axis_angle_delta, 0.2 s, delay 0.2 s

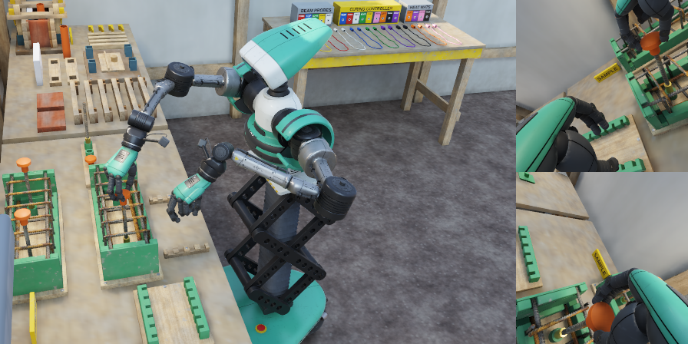R 599 142 270, 0 2 -100, 83 55 1, 31, tips 5 23 123, 27 66 125, 9 74 125, -10 43 56, -20 38 54. L 462 301 274, 0 0 -100, -100 -6 0, 41, tips 15 -19 125, 24 -74 125, 6 -74 126, -9 -40 65, -21 -39 60. Base. Camera 878 1527 1284, -38 -74 -55, -91 41 7

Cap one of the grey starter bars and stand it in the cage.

right position: 0.0 0.0 -1.0; gripper: 1.7; thumb: 1.6 5.0 -2.6; index: -0.6 -2.5 -1.0; middle: -0.4 -2.9 -1.2; ring: 0.0 0.0 0.0; little: 0.1 0.0 0.0
left position: 0.0 0.0 0.0; rotation: 0.76 -0.64 0.12 0.1; gripper: 4.0; thumb: 0.0 0.0 0.0; index: 0.0 0.0 0.0; ring: 0.0 0.0 0.0; little: 0.0 0.0 -0.1
base: 0.0 0.0 0.0
